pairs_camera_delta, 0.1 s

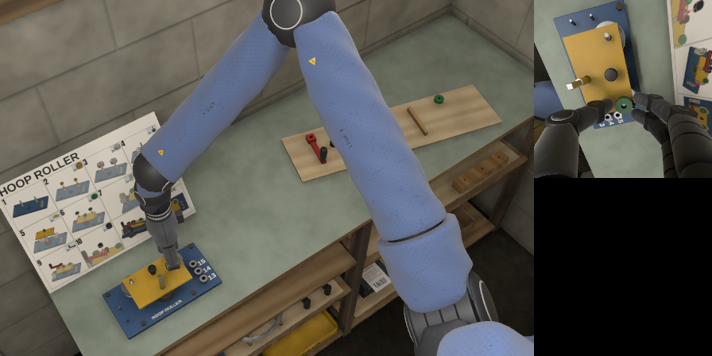R -234 183 1540, 2 61 79, -32 -74 59, 30, tips 0 -27 177, 15 25 178, -15 25 178. Base. Camera 1407, -2 -62 -79

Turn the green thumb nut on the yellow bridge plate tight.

position x=+0 y=+0 z=+1 rotation rx=+0.0 ry=-0.8 rz=-1.2 thumb thumb_x=+0 thumb_y=+0 thumb_z=+0 index index_x=+0 index_y=+0 index_z=+0 middle middle_x=+0 middle_y=+0 middle_z=+0
